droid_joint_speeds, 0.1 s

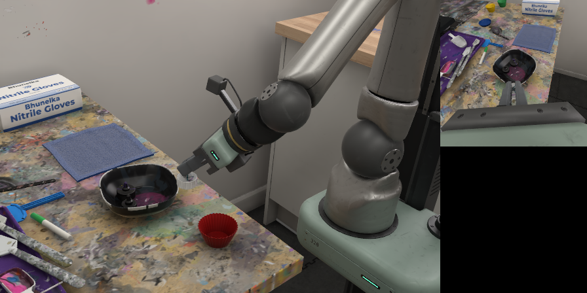R joints 13 -9 12 141 -65 44 -67, 381 -144 118, 32 -65 -69, -90 -43 -1, 7. Torso joints 358. Camera 812 445 577, -56 -66 -50, -77 63 4

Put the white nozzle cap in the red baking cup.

[-0.31, 0.03, 0.37, 0.00, 0.36, 0.43, 0.31, 0.95, 0.000]
